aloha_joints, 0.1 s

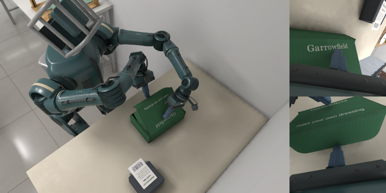R joints 116 -9 -104 98 95 -89 133, 375 71 136, 38 -24 -89, -50 -87 2, 0. L joints 92 19 -92 67 126 -79 15, 507 -1 124, -28 -50 -82, -40 -72 57, 0. Torso joints 363. Base. Camera 592 -534 1046, -20 53 -82, 92 39 3
[1.606, 0.334, -1.607, 1.171, 2.194, -1.377, 0.265, 0.00, 2.018, -0.152, -1.812, 1.714, 1.652, -1.554, 2.319, 0.00, 0.363, 0.000, 0.000, 0.000]

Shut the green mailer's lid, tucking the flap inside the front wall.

[1.592, 0.358, -1.612, 1.214, 2.182, -1.355, 0.274, 0.00, 2.008, -0.155, -1.820, 1.719, 1.643, -1.547, 2.328, 0.00, 0.363, 0.000, 0.000, 0.000]
